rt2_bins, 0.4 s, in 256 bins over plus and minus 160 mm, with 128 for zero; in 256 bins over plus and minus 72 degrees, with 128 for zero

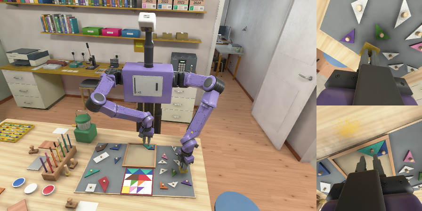R 260 6 65, 0 0 -100, 19 98 0, 23. L 464 249 64, 0 -1 -100, -87 -50 0, 10. Base. Camera 1161 67 907, -86 1 -51, -1 100 4

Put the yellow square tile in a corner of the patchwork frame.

0 173 62 132 128 128 140 192 115 57 132 128 128 122 236 128 128 128
